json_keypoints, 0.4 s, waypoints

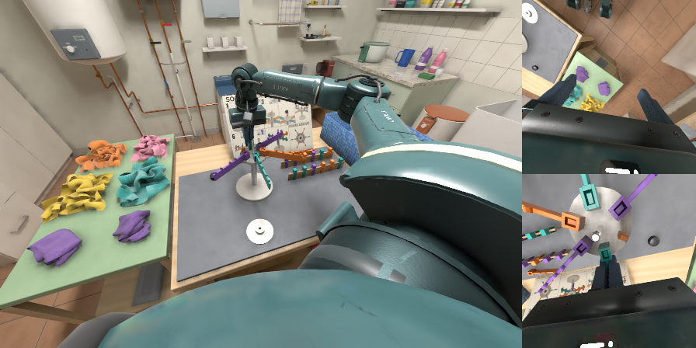R 510 -374 195, 1 0 -100, 40 92 0, 4. L 387 229 506, 0 0 -100, 0 100 0, 110. Base. Head -42 44. Camera 90 -55 544, 54 -48 -69, -67 -74 0
{"right": {"points": [509.5, -374.1, 315.0, 505.7, -384.8, 195.0, 515.2, -363.1, 195.1]}, "left": {"points": [386.5, 228.6, 626.4, 386.5, 293.5, 506.3, 386.6, 163.5, 506.4]}, "base": [0.0, 0.0, 0.000], "head": [-0.732, 0.768]}

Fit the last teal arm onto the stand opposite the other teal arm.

{"right": {"points": [509.6, -374.0, 314.0, 502.7, -391.6, 193.9, 518.2, -356.2, 194.1]}, "left": {"points": [386.8, 228.3, 626.3, 386.7, 293.3, 506.3, 386.8, 163.3, 506.3]}, "base": [-0.1, 0.0, 0.000], "head": [-0.729, 0.767]}
